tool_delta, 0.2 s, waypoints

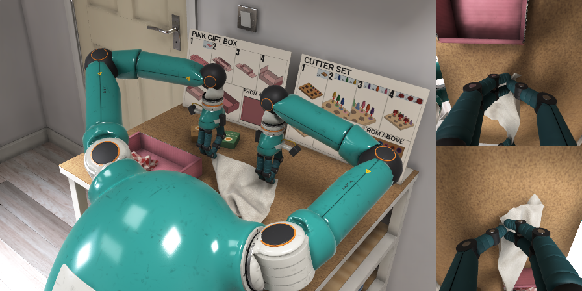R 139 778 1086, 0 100 0, -60 0 -80, 0, tips 0 -12 143, 12 -1 144, -12 -2 145. L -15 770 1203, -1 100 -1, 63 1 78, 0, tips 0 4 142, 12 -6 145, -12 -6 145. Base. Camera 897, 0 53 85, 100 0 0

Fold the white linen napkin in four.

R502499497t500512495i500492496m500491495 L498500498t500491495i500508497m500508496
